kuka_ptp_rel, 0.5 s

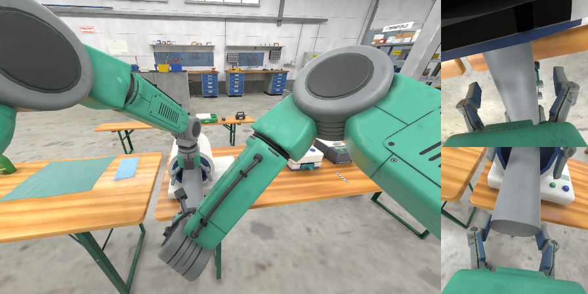R joints 115 -12 53 113 -131 -73 136, 461 56 858, 78 7 -62, 9 -100 0, 78. L joints 125 -14 18 72 -8 -53 32, 585 66 882, -1 0 -100, 9 -100 0, 116. Torso joints 252. Base. Camera 135 -7 1281, 87 -6 -49, -7 -100 0

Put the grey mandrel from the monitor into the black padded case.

R: PTP_REL {A1 0.01, A2 0.03, A3 -0.06, A4 0.06, A5 -0.06, A6 0.03, A7 0.09}
R: GRIP(68.5)
L: PTP_REL {A1 -2.63, A2 -0.07, A3 0.10, A4 -0.47, A5 -1.61, A6 1.86, A7 1.06}
